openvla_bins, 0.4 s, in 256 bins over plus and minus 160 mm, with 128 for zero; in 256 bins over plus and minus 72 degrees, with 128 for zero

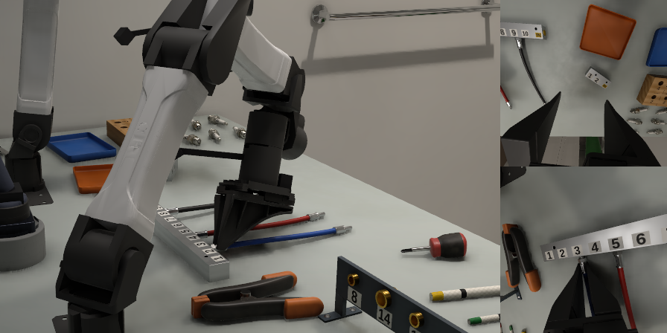R -43 107 1180, -16 98 -10, -44 2 90, 10. L -136 -119 1450, -3 95 31, -34 -30 89, 75. Camera 1278, 2 -95 -30

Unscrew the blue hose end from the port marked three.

130 129 126 169 121 151 1 128 128 128 128 128 128 255
